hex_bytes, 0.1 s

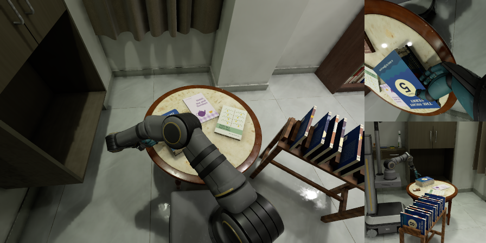R -106 684 435, 74 7 66, -6 100 -4, 22, tips 13 22 104, 21 57 106, 5 57 105. Base. Camera 1235, 0 80 60, 100 0 0

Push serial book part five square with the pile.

8017FE811800800800B918008008007F3801800800800800800800800
